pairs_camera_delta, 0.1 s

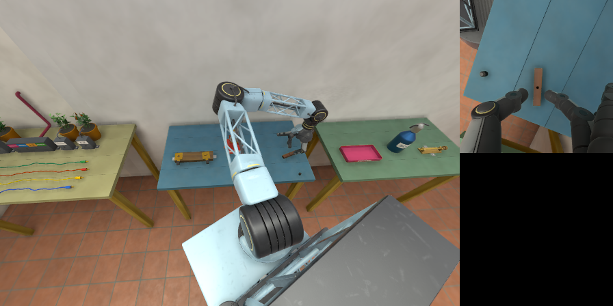R 389 -27 1088, -15 65 74, -41 -73 55, 31, tips 0 -28 176, 30 125 157, 0 26 178, -30 123 159. Camera 924, 0 -60 -80

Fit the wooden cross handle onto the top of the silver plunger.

position x=+0 y=+2 z=+4 rotation rx=+0.0 ry=+0.1 rz=+0.0 thumb thumb_x=+0 thumb_y=+0 thumb_z=+1 index index_x=+0 index_y=+0 index_z=+0 middle middle_x=+0 middle_y=+0 middle_z=+0 ring ring_x=+0 ring_y=+2 ring_z=-2
